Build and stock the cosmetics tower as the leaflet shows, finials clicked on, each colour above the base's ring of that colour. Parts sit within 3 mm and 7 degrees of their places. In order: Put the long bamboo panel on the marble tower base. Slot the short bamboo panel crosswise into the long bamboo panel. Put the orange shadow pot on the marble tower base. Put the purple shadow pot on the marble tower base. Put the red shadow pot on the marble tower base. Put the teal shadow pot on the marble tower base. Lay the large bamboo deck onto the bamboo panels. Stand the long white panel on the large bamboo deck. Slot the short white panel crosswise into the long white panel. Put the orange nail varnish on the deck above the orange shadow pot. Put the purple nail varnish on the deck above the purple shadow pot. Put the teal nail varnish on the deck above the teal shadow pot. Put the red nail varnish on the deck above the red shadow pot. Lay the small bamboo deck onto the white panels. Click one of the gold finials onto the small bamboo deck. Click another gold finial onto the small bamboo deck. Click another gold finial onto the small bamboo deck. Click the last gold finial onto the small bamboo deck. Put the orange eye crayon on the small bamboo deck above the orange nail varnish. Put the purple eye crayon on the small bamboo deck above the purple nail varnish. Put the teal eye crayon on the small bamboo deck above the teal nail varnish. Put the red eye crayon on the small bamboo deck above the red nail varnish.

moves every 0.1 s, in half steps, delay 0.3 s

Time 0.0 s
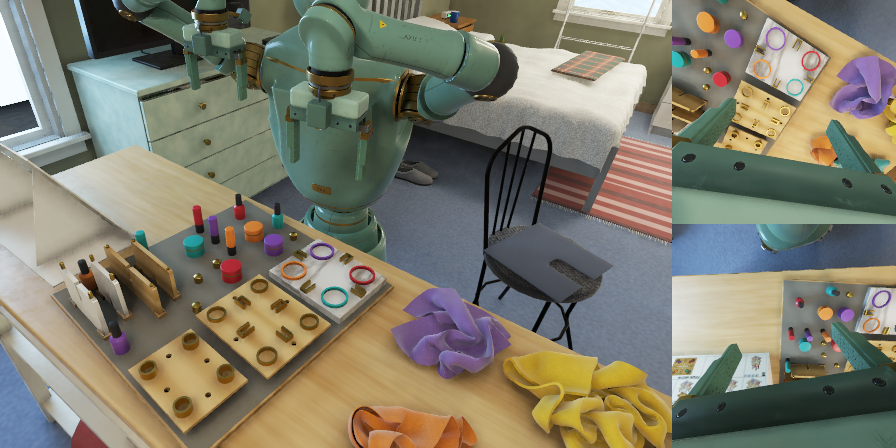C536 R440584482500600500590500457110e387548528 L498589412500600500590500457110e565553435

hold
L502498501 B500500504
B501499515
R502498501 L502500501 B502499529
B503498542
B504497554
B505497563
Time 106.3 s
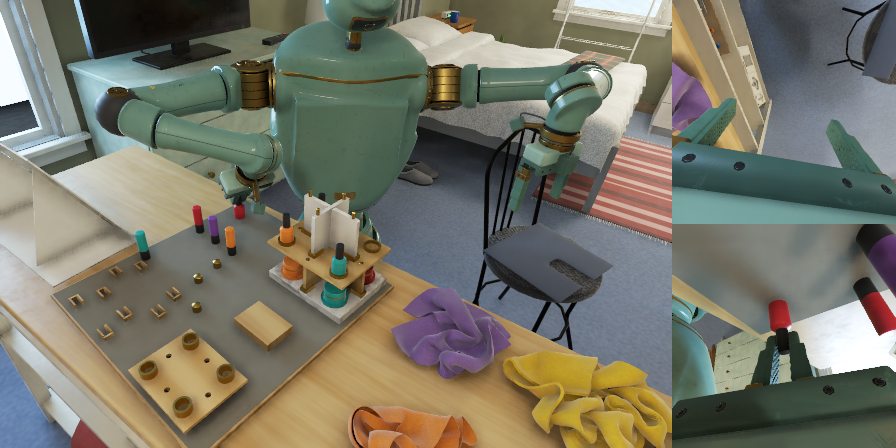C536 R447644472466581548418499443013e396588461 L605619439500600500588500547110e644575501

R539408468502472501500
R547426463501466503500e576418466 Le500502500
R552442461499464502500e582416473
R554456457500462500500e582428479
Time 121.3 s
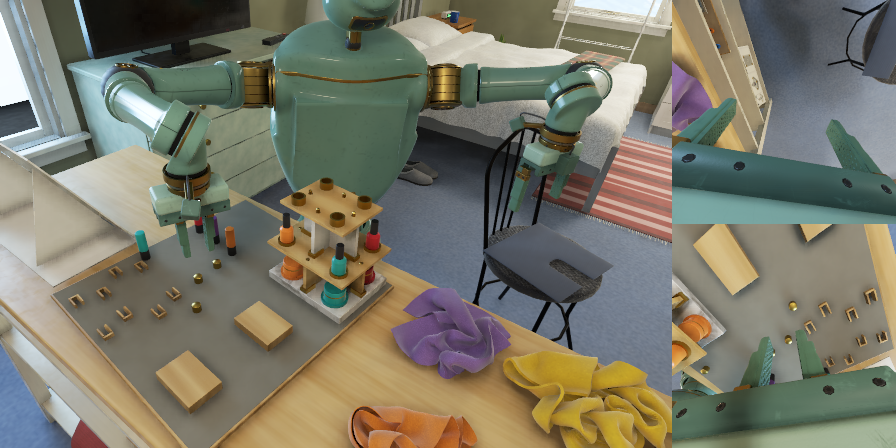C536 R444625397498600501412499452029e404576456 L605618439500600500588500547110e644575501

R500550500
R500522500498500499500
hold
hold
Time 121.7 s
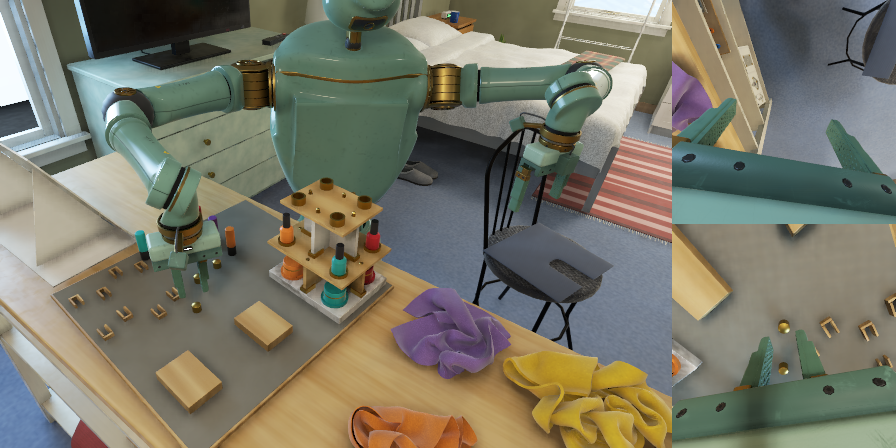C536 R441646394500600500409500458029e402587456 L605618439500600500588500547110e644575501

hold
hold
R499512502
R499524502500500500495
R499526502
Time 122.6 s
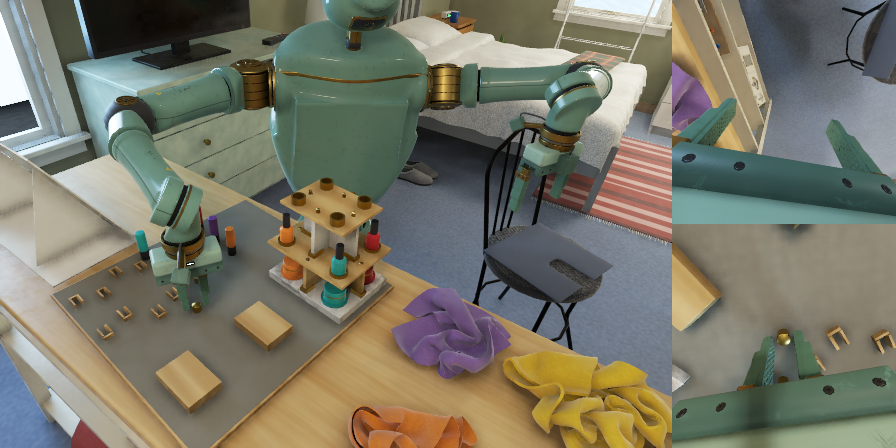C536 R440653394500600500409500458024e402591456 L605618439500600500588500547110e644575501

R500506500
hold
hold
R499484502
R499458502500500500500
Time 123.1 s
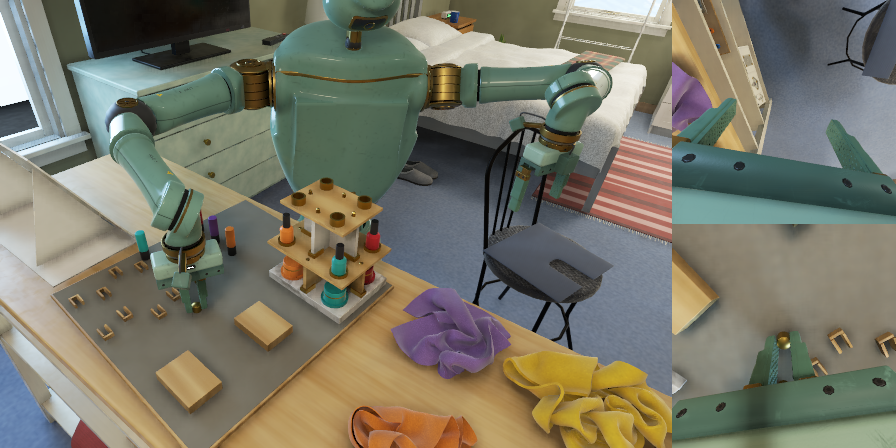C536 R440654394500600500409500458016e402591455 L606618439500600500588500547110e644574501

R507424503
R517406507
R530402510
R544406513
R558412517
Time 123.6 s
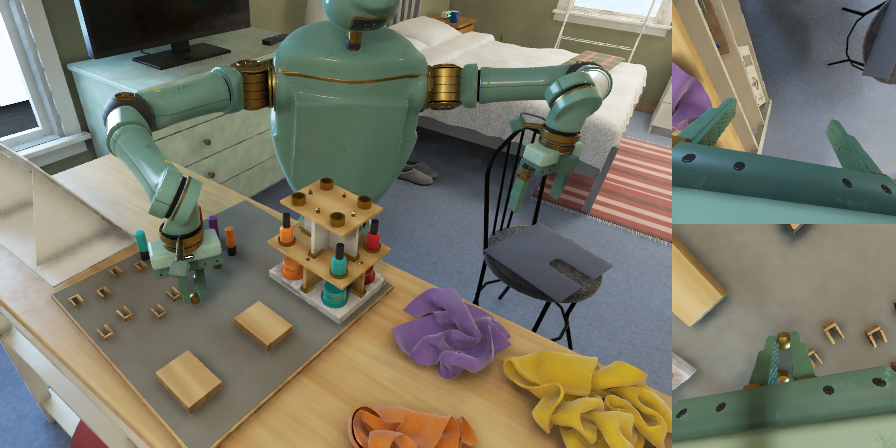C536 R441646394500600500409500458016e402587456 L605618439500600500588500547110e644575501

R567420521
R573426523
R576430524
R580436526
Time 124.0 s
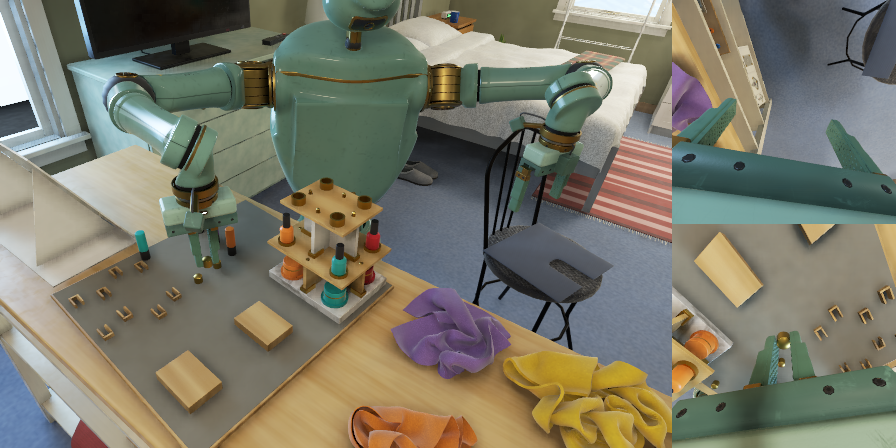C536 R450626397500600500409500458016e405578454 L605618439500600500588500547110e644575501

R584440527
R586444526
R588448527
R590458528
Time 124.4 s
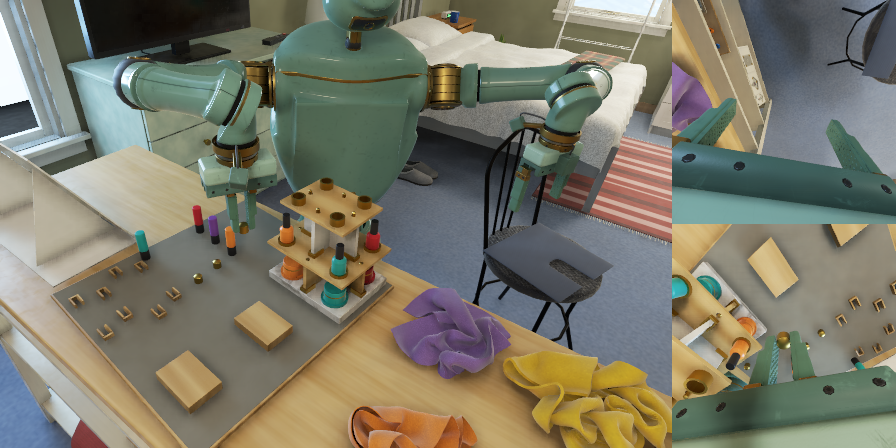C536 R467611402500600500409500458016e414569451 L605618439500600500588500547110e644574501

R588472529
R566502522
R540524514
R516522504
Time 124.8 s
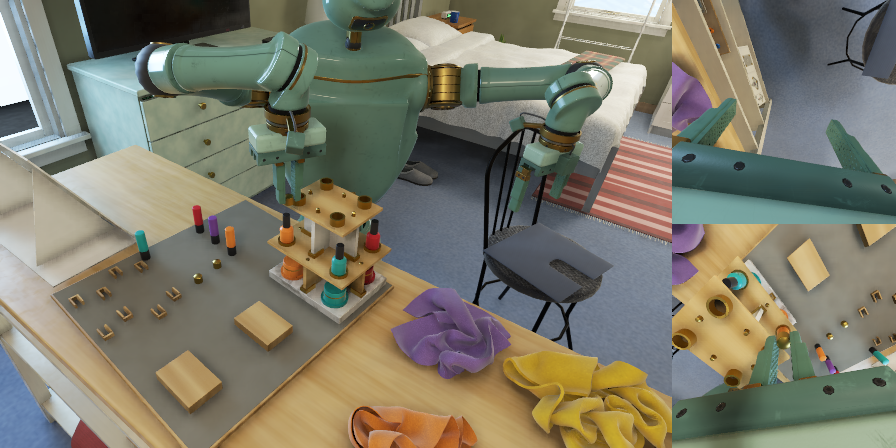C536 R486600408500600500409500458016e427562447 L605618439500600500588500547110e644574501

hold
hold
hold
R499510502
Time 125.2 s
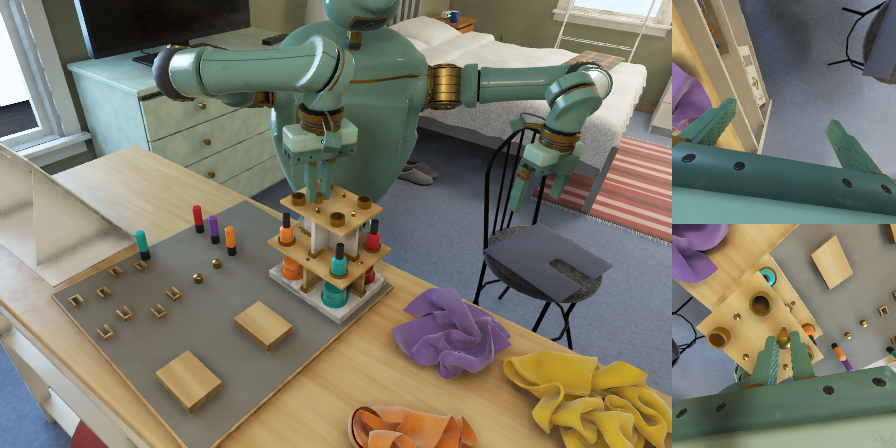C536 R496602411500600500409500458016e434563445 L605619439500600500588500547110e644575501

R499520502
R499520502
R499514502
R499516502
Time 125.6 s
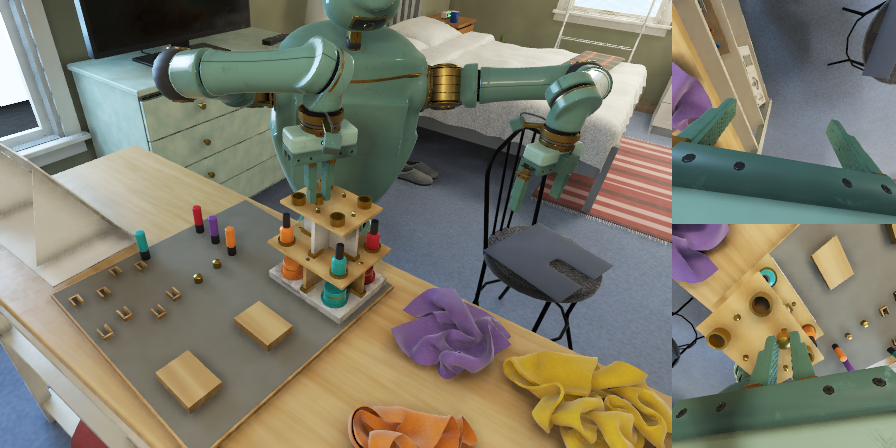C536 R496603411500600500409500458016e434564445 L606618439500600500588500547110e644575501

R499520502
R499516502
R500512500
R502504501
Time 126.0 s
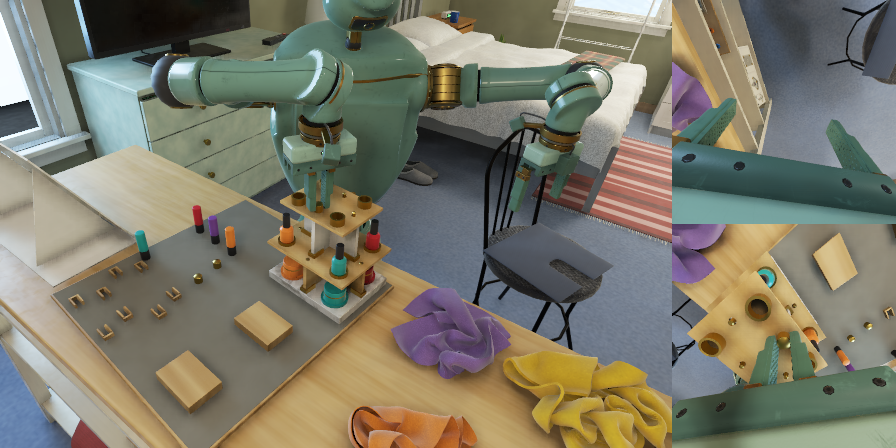C536 R496607411500600500409500458016e433566444 L606618439500600500588500547110e644575501

R502494501
R501494503
R501494503
hold
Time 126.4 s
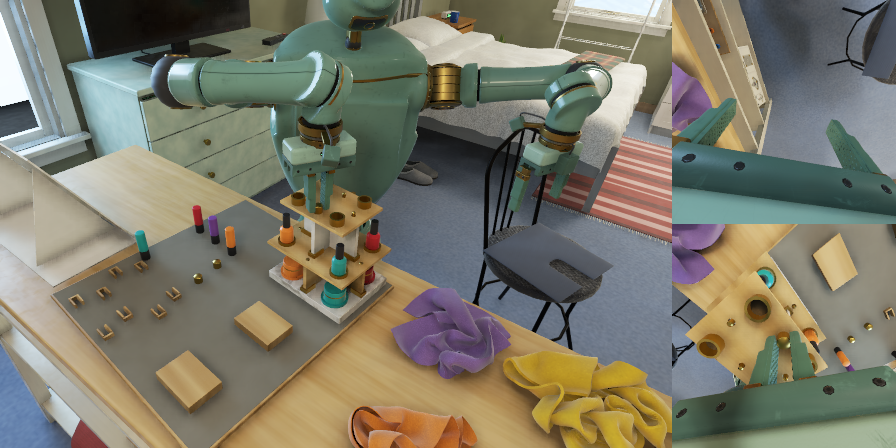C536 R496607411500600500409500458016e433566444 L606619439500600500588500547110e644575501

hold
hold
R499502502
R497508501
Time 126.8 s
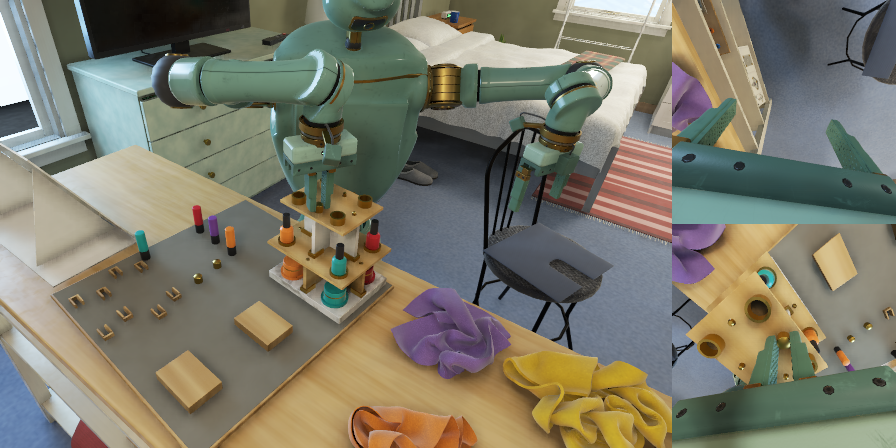C536 R496607411500600500409500458016e433566444 L606618439500600500588500547110e644575501

R498504499
R500500500500500500513
hold
hold
hold
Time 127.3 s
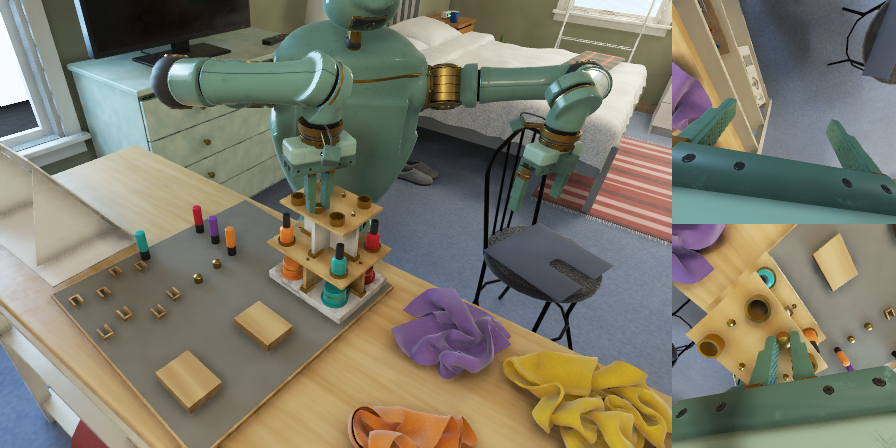C536 R496607411500600500409500458016e433566444 L606618439500600500588500547110e644574501

R499496502
R499478502
R497456503
R472448510500502500500
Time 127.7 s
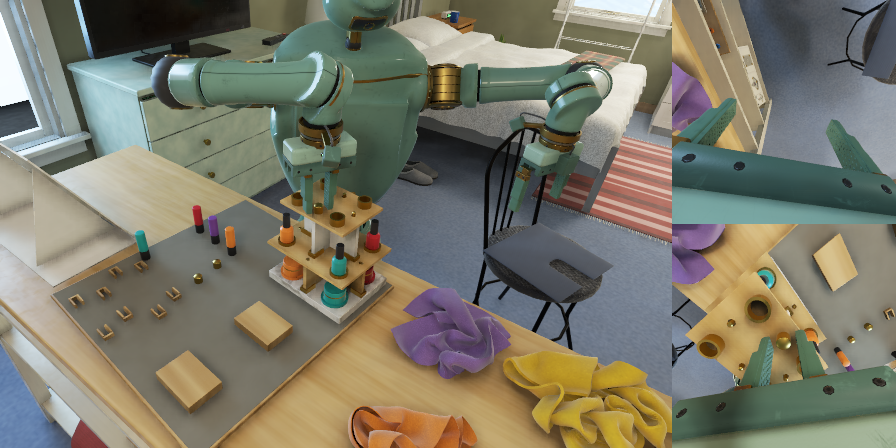C536 R496608411500600500409500458029e433566444 L606618439500600500588500547110e644575501

R441454519500506500500
R414482526500508500500
R403512528500510500500
R400532529502510501500
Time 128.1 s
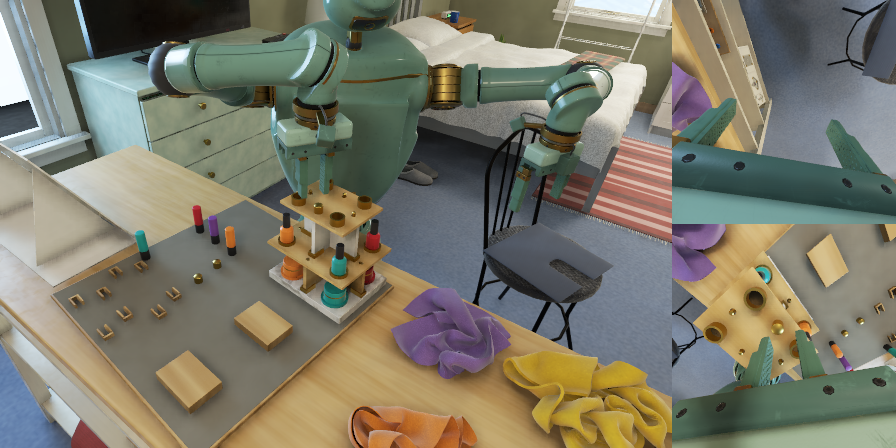C536 R492599412500600500409500459029e432562446 L606619439500600500588500547110e644574501

R400542529502508501500
R405552527500508500500
R412562527500508500500
R421572524502508501500
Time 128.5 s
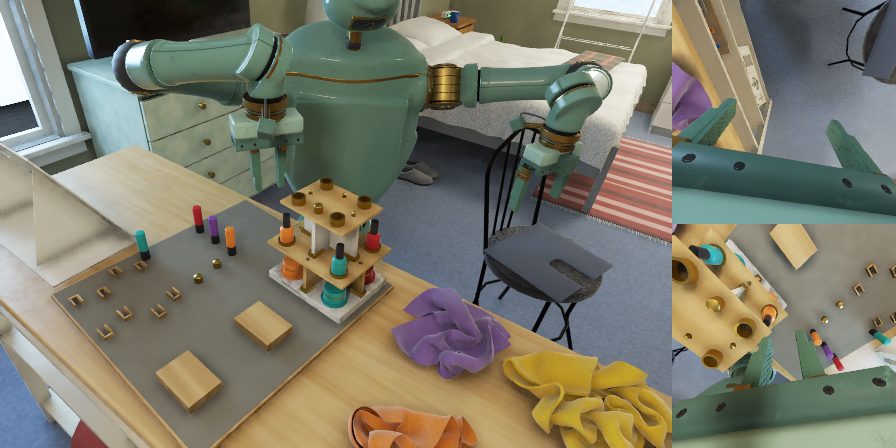C536 R471602418501600499406500466029e413564453 L606618439500600500588500547110e644575501

R432580520502508501500
R446590517
R455598514500504500500
R468602511
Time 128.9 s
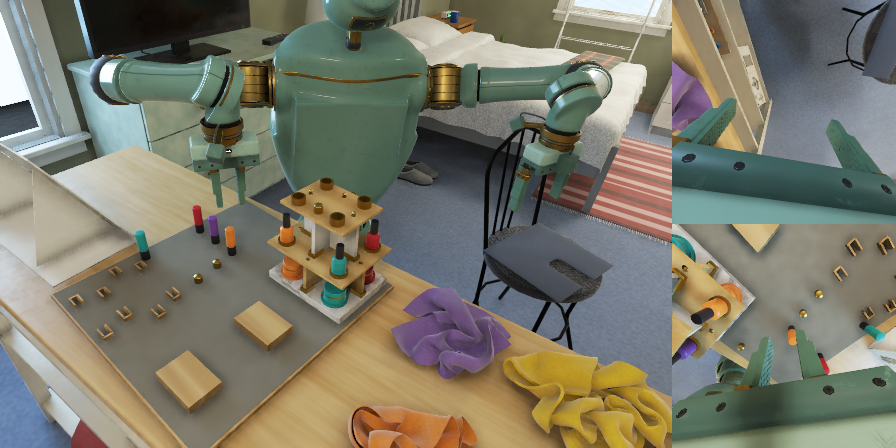C536 R453616423501600499404501471029e396573463 L605618439500600500588500547110e644575501

R480600507
R490582504
R495560502
R499532504
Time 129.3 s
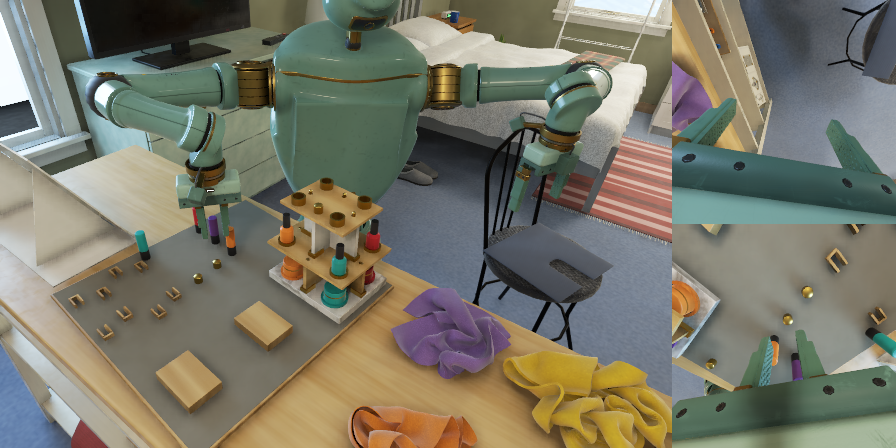C536 R444638425501600500403501474029e388584471 L605618439500600500588500547110e644575501

R499510502
hold
R500498500500502500500
hold
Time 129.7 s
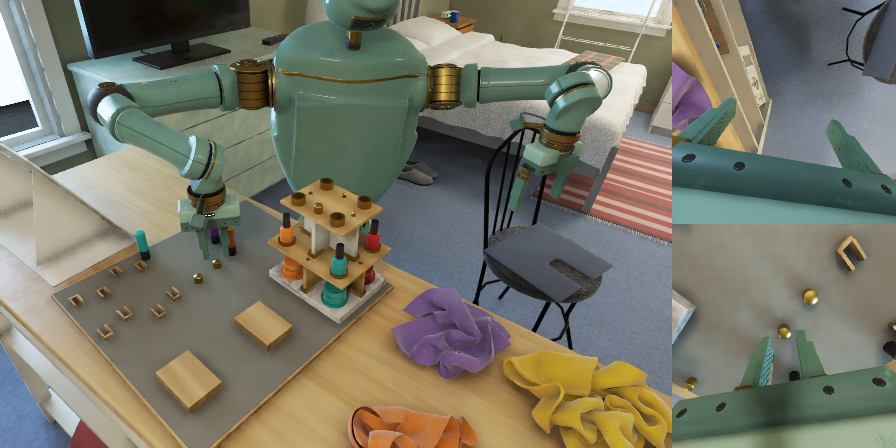C536 R443649426500600500403500474029e387590471 L605618439500600500588500547110e644575501

hold
R500512500
R500526500499500502495
R500528500
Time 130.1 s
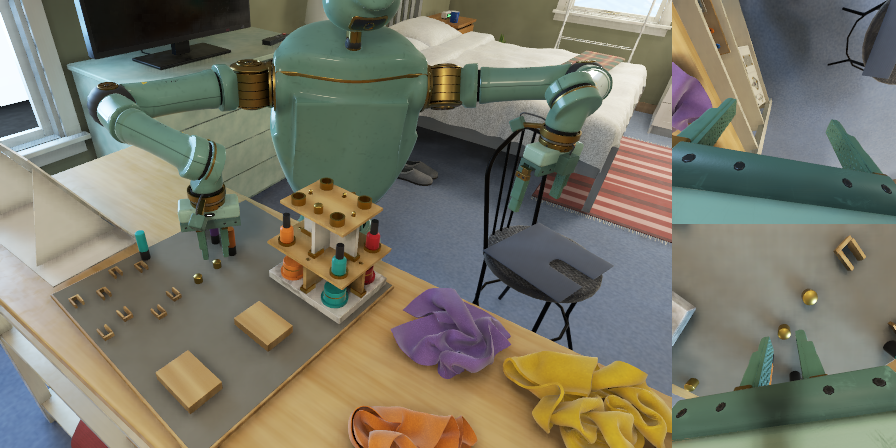C536 R443649425500600500403500475029e387590472 L605618439500600500588500547110e644575501

R499518502500500500493
R499510502
R499508502500500500483
R500506500
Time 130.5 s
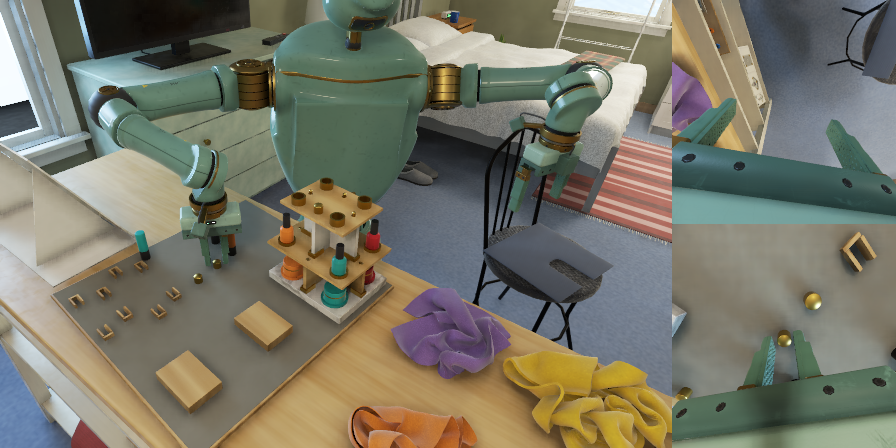C536 R443654425500600500403499475017e388591471 L605618439500600500588500547110e644575501

R500506500
hold
hold
R499484502
R499458502
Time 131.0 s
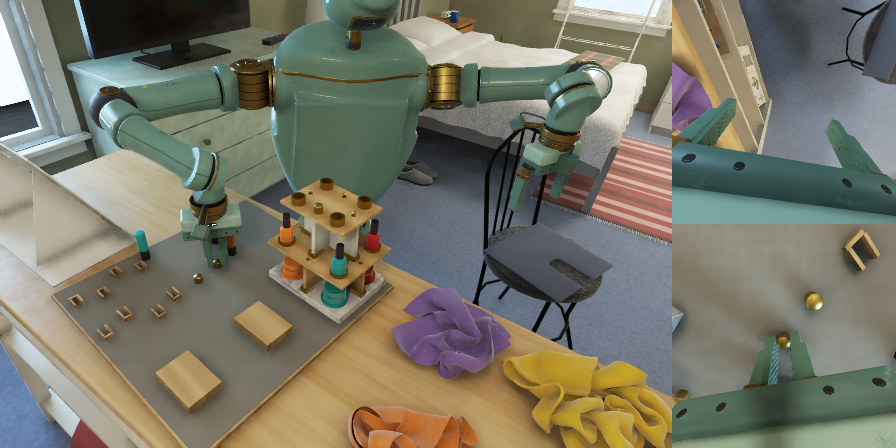C536 R443655425499600500403499475016e388592471 L606618439500600500588500547110e644574501

R504426501500502500500
R510408502499504502500
R517400500499506502500
R526400500502510501500
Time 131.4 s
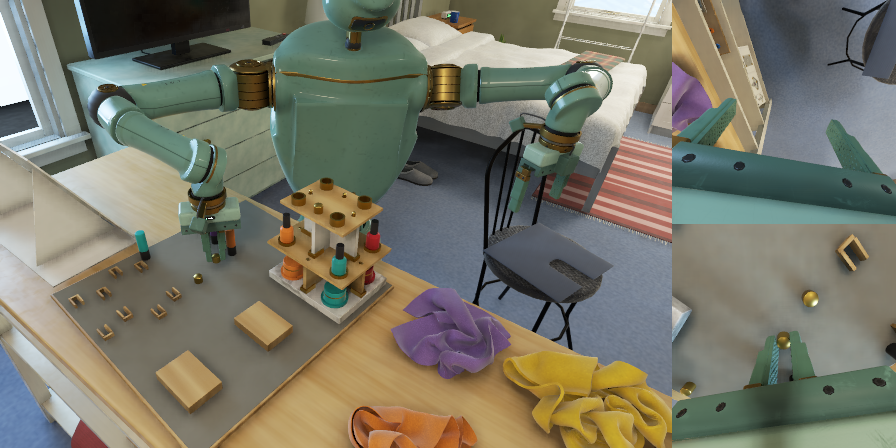C536 R443649425500600499403500475016e387590471 L605619439500600500588500547110e644575501

R539404500502516501500
R551408503500520500500
R561416503500524500500
R570426502500530500500
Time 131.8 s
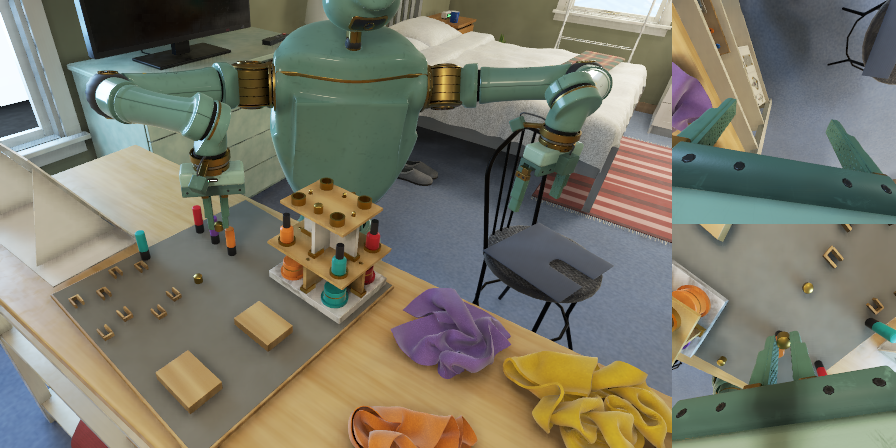C536 R448628426499600499402499481016e389583469 L605618439500600500588500547110e644575501

R579436502500532500500
R584442501501534498500
R585450502501536498500
R585458502500536500500
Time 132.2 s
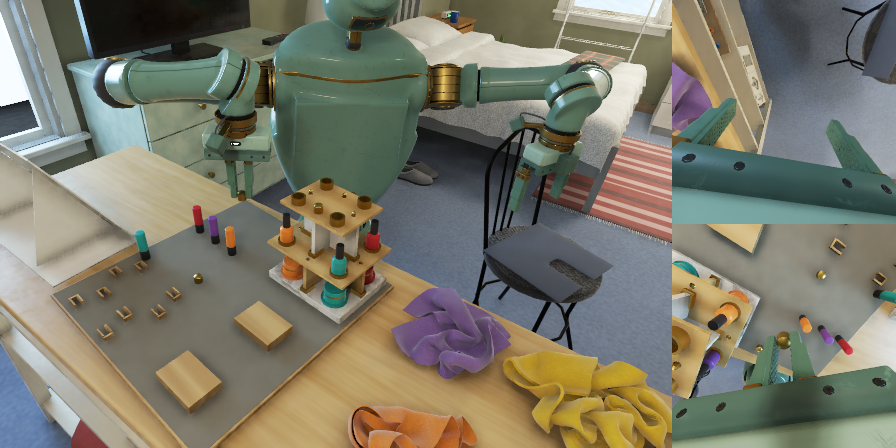C536 R462610426499600499400499501016e399574461 L605618439500600500588500547110e644574501

R585470502500534500500
R581482502498532499500
R560506501498524499500
R536524502501516498500
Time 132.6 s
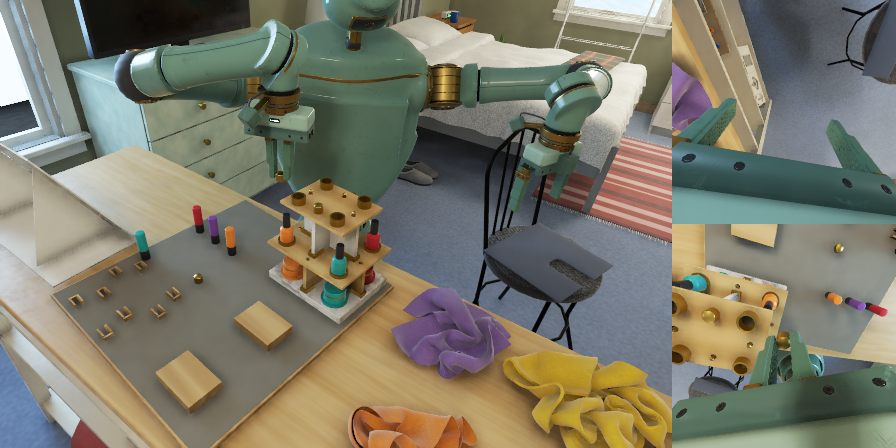C536 R480600426499600500404499527016e414567452 L605618439500600500588500547110e644574501

R515522500
hold
R499500502498500499500
R499498502
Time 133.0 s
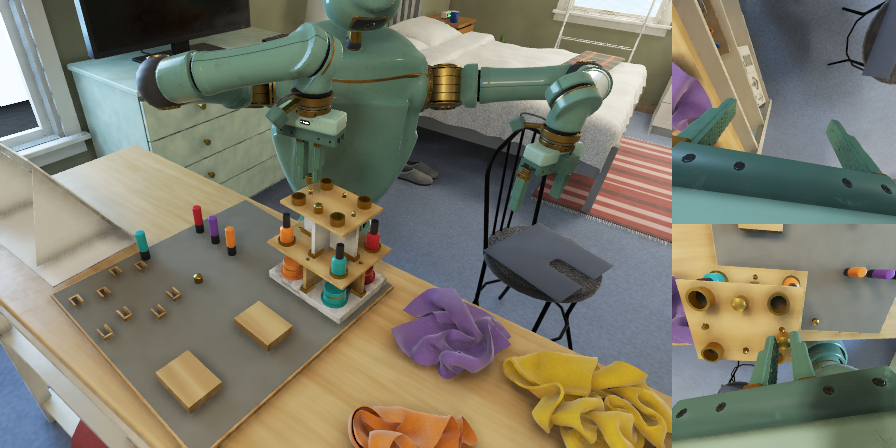C536 R492602426500600501409499542016e425568446 L606618439500600500588500547110e644575501

hold
R499500502
R499510502
R499520502
R500520500
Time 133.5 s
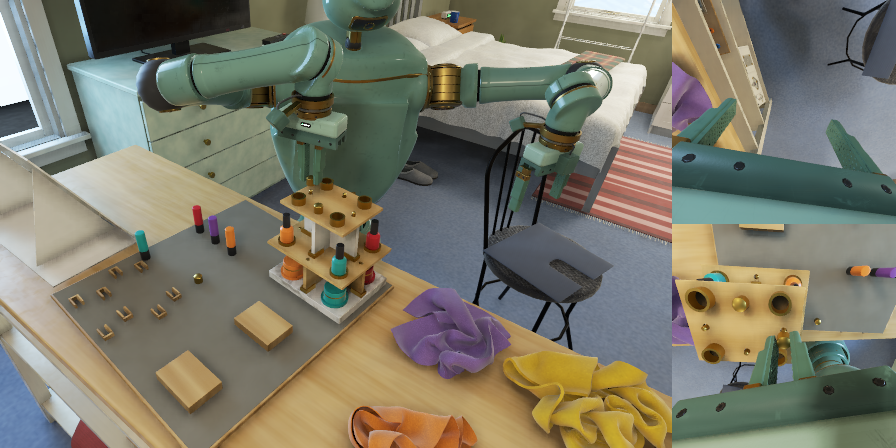C536 R492602426500600500410500543016e425569446 L606618439500600500588500547110e644575501

R500514500
R499516502
R501520503
R499516502
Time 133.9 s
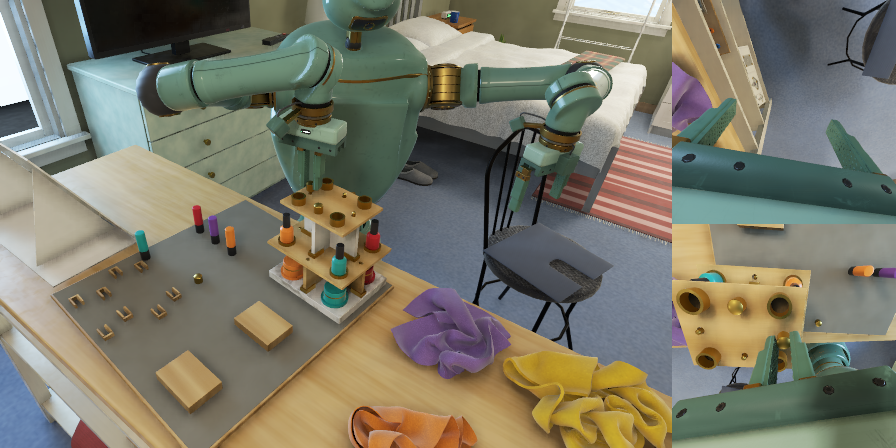C536 R492606426500600500409500542016e425571445 L605618439500600500588500547110e644575501

R500514500
R501504498
R501496498
R500494500
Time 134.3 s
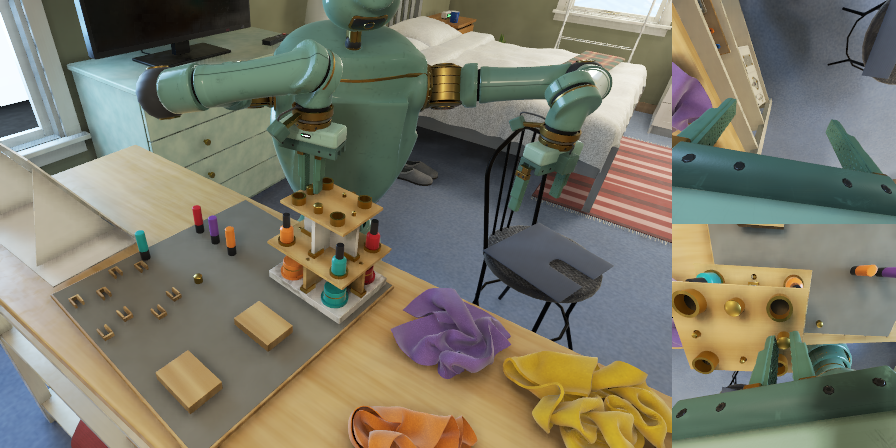C536 R492608427500600499410500543016e425572445 L606618439500600500588500547110e644574501

hold
hold
R502496501
hold
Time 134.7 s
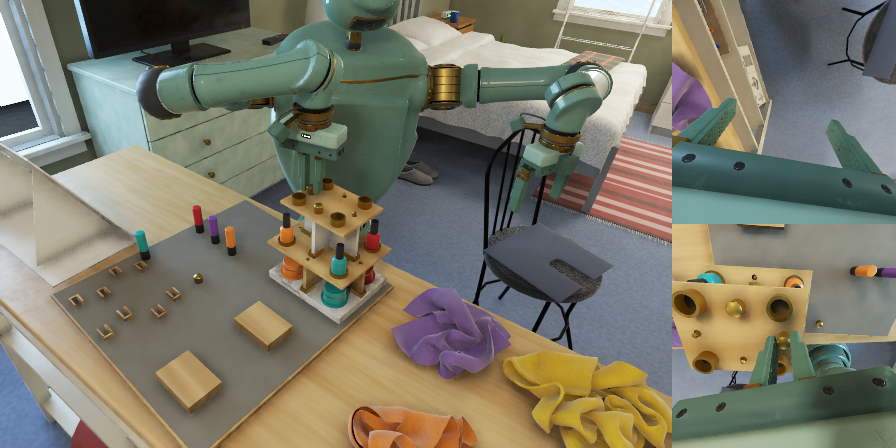C536 R492607426500600501409500543016e425572445 L606619439500600500588500547110e644575501

hold
R497504501
R497508501
hold
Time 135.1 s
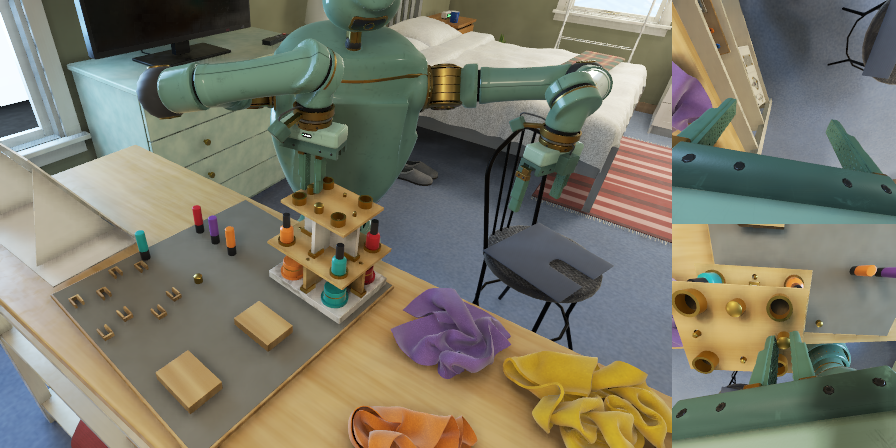C536 R492607426500600501409499543016e425571445 L606618439500600500588500547110e644575501

R499502502500500500513
hold
hold
hold
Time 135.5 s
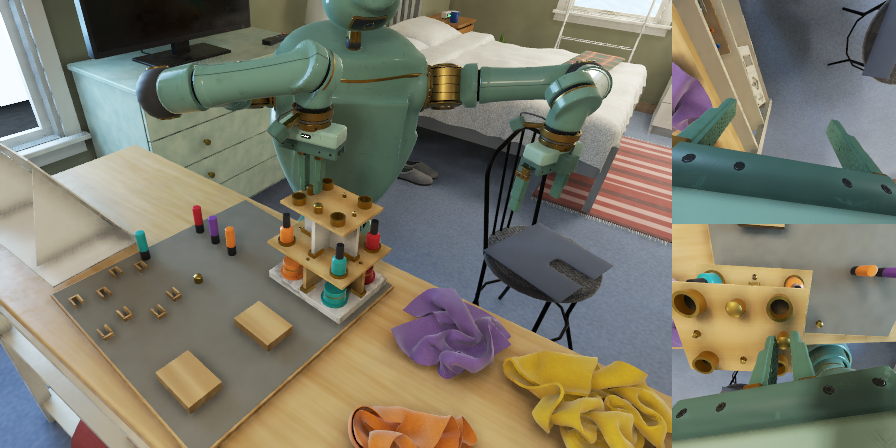C536 R492607426500600500410500543016e425572445 L605618439500600500588500547110e644574501

R499494502
R502476501
R498456499501498503500
R472450495501492503500
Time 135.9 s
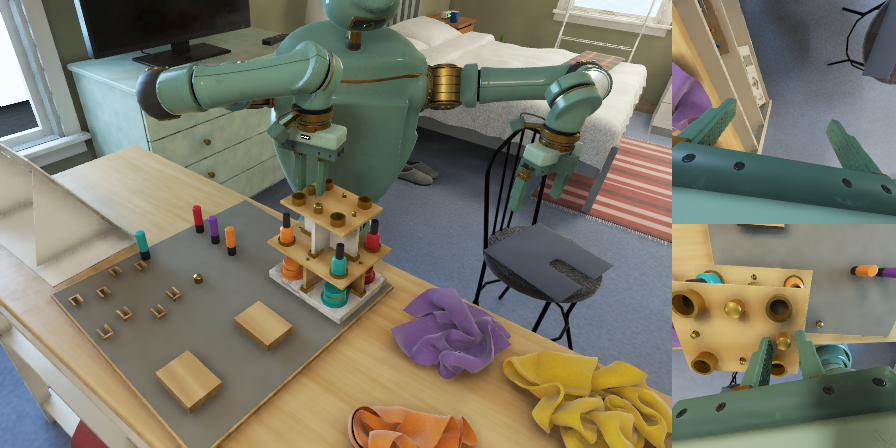C536 R492608426500600500410500543029e425572445 L606618439500600500588500547110e644575501

R440460489500484500500
R414492483501478498500
R405524479500474500500
R405542479500474500500
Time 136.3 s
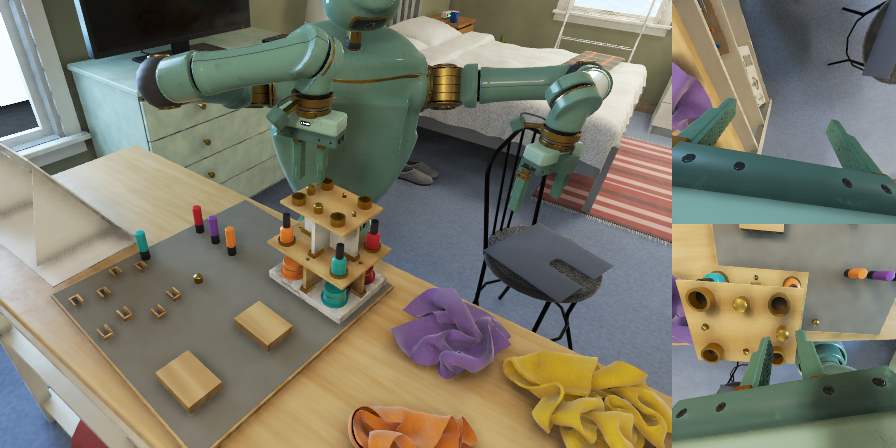C536 R492602426499600501409499541029e424566447 L606618439500600500588500547110e644574501

R406548482500476500500
R408554482500476500500
R412560482498476499500
R419566482497478501500
